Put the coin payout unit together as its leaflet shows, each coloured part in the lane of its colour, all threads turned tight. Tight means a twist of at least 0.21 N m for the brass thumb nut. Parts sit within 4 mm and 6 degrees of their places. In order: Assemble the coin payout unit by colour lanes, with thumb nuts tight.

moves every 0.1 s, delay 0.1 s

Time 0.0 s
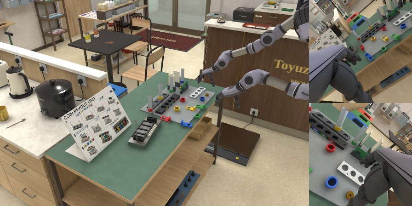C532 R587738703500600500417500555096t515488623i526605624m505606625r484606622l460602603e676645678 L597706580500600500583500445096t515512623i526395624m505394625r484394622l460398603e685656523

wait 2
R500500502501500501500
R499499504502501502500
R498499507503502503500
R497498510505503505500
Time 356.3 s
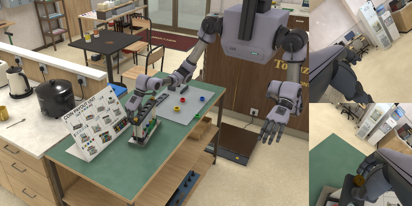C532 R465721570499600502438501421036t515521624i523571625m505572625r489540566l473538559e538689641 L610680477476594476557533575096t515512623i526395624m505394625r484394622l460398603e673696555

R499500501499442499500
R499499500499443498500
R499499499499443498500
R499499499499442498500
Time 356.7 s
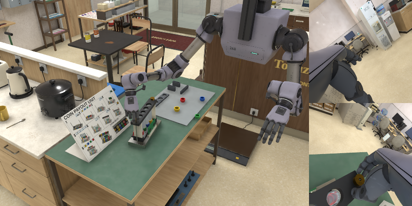C532 R464721571499600502514502401036t515521624i523572625m505572625r489540566l473538559e523679641 L610680477476594476557533575096t515512623i526395624m505394625r484394622l460398603e672696555

R501499499500443498500
R501498499500451499500
R502498499500462499500
R502499500501478499500
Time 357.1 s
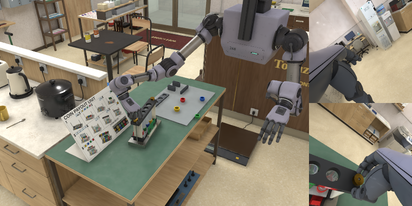C532 R464721570499600499583501444036t515521624i523572625m505572625r489540566l473538559e514665619 L609680477476594476557534575096t515512623i526395624m505394625r484394622l460398603e672696555

hold
hold
hold
R501500500501501499500t500502500i500499500m500499500
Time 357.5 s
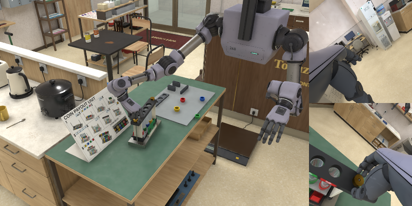C532 R464721570500600500589500455036t515521624i523572625m505572625r489540566l473538559e512658611 L610680477476594476557533575096t515512623i526395624m505394625r484394622l460398603e672696555

R501500500500503500500t500505500i500496500m500495500
R500500500500505500500t500508500i499492500m500492500
R500500501500509500500t500510500i499490500m500495500
R499499500500518500500t500504500i500496500m500495500
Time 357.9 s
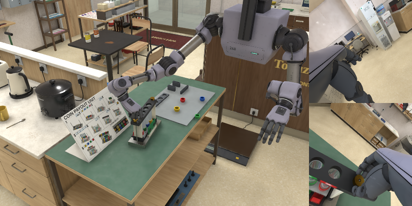C532 R465721570500600500587500452027t515526624i522568625m505567625r489540566l473538559e512660613 L610680477476594476557533575096t515512623i526395624m505394625r484394622l460398603e673696555

R500501500500528500500t500501500i500499500m500499500
R500501501500541500500t501507498i500497499m500497499r500500499l500500499
R500501501500551500500t503513496i500494498m500495498r500500497l500500497
R501500501499556500500t503514496i499493498m500495498
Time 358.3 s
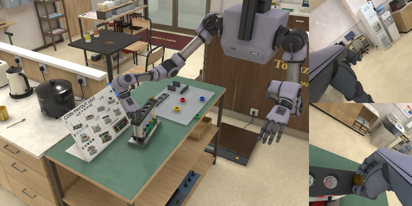C532 R464721570500600501556501417022t514528624i522566626m505564625r489540565l473538559e516670625 L609680477476594476557533575096t515512623i526395624m505394625r484394622l460398603e673696555

R501500500499556500500t503514496i499491497m500493497r500500497l500500498
R501500500499556500500r500500497l500500498
R501500499499556501500l500500498
R501500499499556501500r500500497l500500498
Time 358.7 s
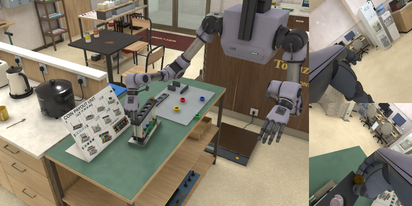C532 R464721570501600501481501402020t514529624i522565625m505563625r489540561l473538555e527682644 L609680477476594476557533575096t515512623i526395624m505394625r484394622l460398603e673696555

R501500499499557501500
R500500499500557501500m500494498r500501497l500501498
R500500499501556501500
R500500499501556501500
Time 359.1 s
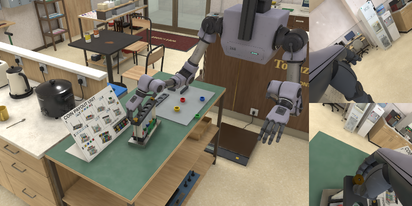C532 R464721571501600500417501445020t514529624i522565625m505563625r488541558l473538553e542690639 L610680477476594476557533575096t515512623i526395624m505394625r484394622l460398603e672696555

R500500499501557501500r500501499l500501498
R500500499501557501500
R500499499502557501500
R500499499502556500500i499492498r500501499l500501500
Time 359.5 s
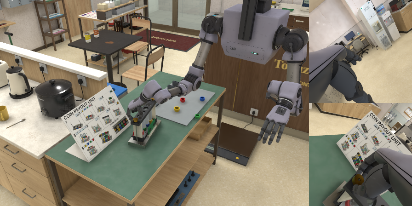C532 R465721570500600499402501521020t514529624i522565625m505563625r488542557l472539551e549690621 L610680477476594476557533575096t515512623i526395624m505394625r484394622l460398603e672696555

R499500499501556500500
R499499499501557500500
R500499499502554500500
R500499499502548500500
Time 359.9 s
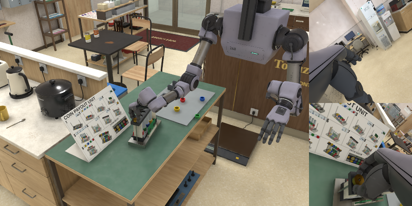C532 R465721570500600499447501585020t514529624i522565625m505563625r488543556l472540551e543681604 L610680477476594476557533575096t515512623i526395624m505394625r484394622l460398603e672696555

R500499500501537500500
R500499500501522500500
R500499500501508499500
hold
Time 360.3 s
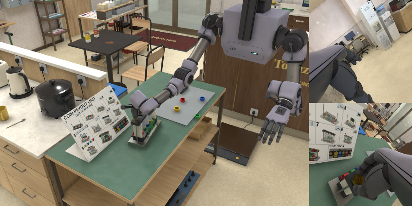C532 R465721570499600500487500599020t514529624i522565625m505563625r488543556l472540551e533668594 L610680477476594476557534575096t515512623i526395624m505394625r484394622l460398603e672696555

hold
R499499500500502500500t502511498i499494499m500496499
R499500500500501500500t501504499i500498499m500499499
R499500500500489500500t500499500i500500499m500500499
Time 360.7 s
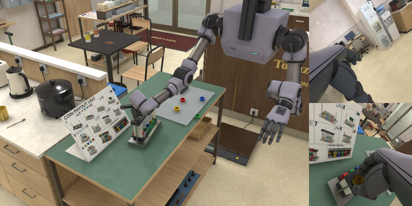C532 R465721570500600500489500599021t514529624i522565625m505563625r488543556l472540551e533667593 L610680477476594476557533575096t515512623i526395624m505394625r484394622l460398603e672696555

R500500500500474500500i500501500m500501500
R500500500500459500500t500499500
R500500500500448500500i500501500m500501500
R501501500500443500500t500497500i500503500m500502500
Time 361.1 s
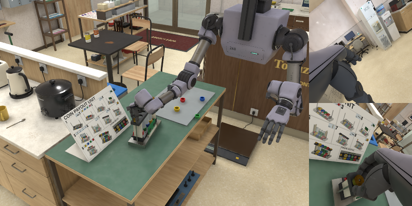C532 R464721570500600500450500587025t514526624i522567625m505565625r488543556l472540551e538675599 L610680477476594476557533575096t515512623i526395624m505394625r484394622l460398603e673696555

R501501501500442500500t500495500i501505500m500507500r500499503l500499502
R500501501499441500500m500507500r500498506l501498505
R500500501499441500500m500504500r500497507l501498506
R500500500499443500500t501499500r500499505l500499505
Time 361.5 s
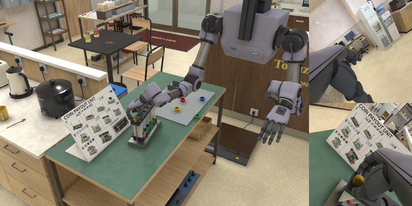C532 R465721570501600501405501532034t514522624i523571625m505571625r488541559l473539553e549688615 L610680477476594476557533575096t515512623i526395624m505394625r484394622l460398603e673696555

R500500499499443500500r500500504l500500503
R499500500499442500500l500500502
R499500500498442500500r500500502
R500499500498442499500
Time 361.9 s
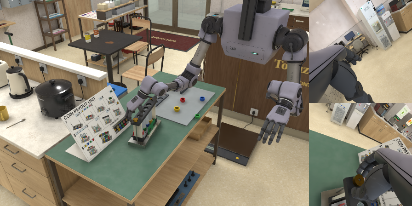C532 R465721570500600502411501454035t515522624i523572625m505572625r489540565l473538559e546691633 L610680477476594476557533575096t515512623i526395624m505394625r484394622l460398603e673696555

R500499500499442498500
R500499500499441498500
R499500500499442498500
R499499500499443498500
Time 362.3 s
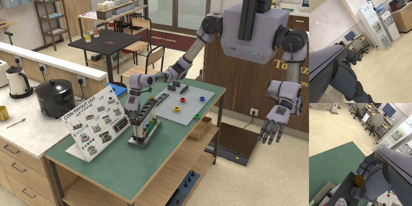C532 R465721570499600502484501401035t515522624i523572625m505572625r489540566l473538559e531684644 L609680477476594476557533575096t515512623i526395624m505394625r484394622l460398603e673696555

R499499499499442498500
R499499499499443499500
R500499499499443499500
R501498499500452498500
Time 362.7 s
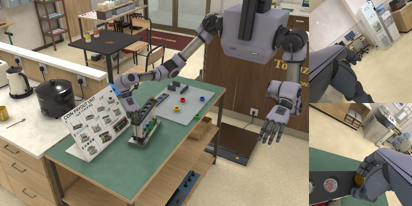C532 R464721570498600500561501420035t515522624i523572625m505572625r489540566l473538559e518673631 L609680477476594476557534575096t515512623i526395624m505394625r484394622l460398603e672696555

R502498499501463498500
R503499500501478499500
hold
hold
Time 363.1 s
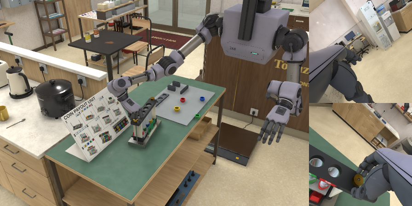C532 R464721570499600499589500455035t515522624i523572625m505572625r489540566l473538559e512659612 L609680477476594476557534575096t515512623i526395624m505394625r484394622l460398603e672696555

hold
Rt500502500i500499500m500499500
R500500500501501500500t500505500i500495500m500495500
R500500500501503500500
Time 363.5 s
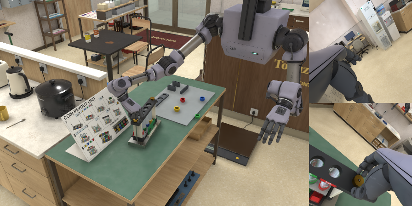C532 R464721570500600500589500455034t515523624i523571625m505571625r489540566l473538559e512659611 L610680477476594476557533575096t515512623i526395624m505394625r484394622l460398603e672696555

R500499500500505500500t500505500i500495500m500495500
R500500501500509500500t500504500i500495500m500495500
R500500500500513500500t500502500i500495500m500495500
R500500500500521500500t500499500i500500499m500495500
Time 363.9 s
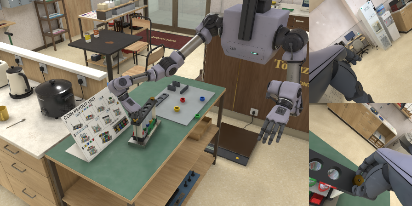C532 R464721570500600501584501446023t515527625i522566626m505565625r489540566l473538559e513661614 L610680477476594476557533575096t515512623i526395624m505394625r484394622l460398603e673696555

R500501501500529500500t501508498i500497499m500498499
R500501501499539500500t502522493i499491497m500493496r500500498l500500498
R500501501499547500500t504532488i499484496m500488494r500500497
R500500500499552500500t504533486i499483494m500486493r500500497l500500497
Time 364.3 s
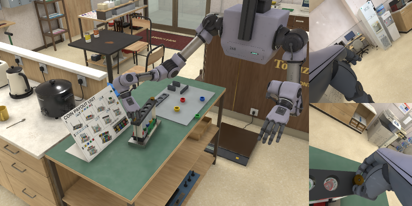C532 R464721570499600501552501415020t514529624i522565625m505563625r489540565l473538558e517671628 L609680477476594476557533575096t515512623i526395624m505394625r484394622l460398603e673696555

R500500500499554500500t505532487i499482494m500485493r500500497
R500500500499553500500r500500497l500500498
R500500499499552501500r500500497l500500498
R500500499500553501500r500500497l500500498
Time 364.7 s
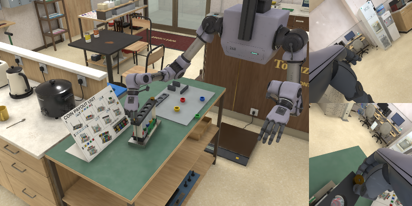C532 R464721570501600501481501402019t514530624i522564625m505563625r489540561l473538555e527682644 L610680477476594476557533575096t515512623i526395624m505394625r484394622l460398603e673696555

R500500499500554501500
R500500500500553501500r500501497l500501498
R500500500500553501500
R500500499501545501500
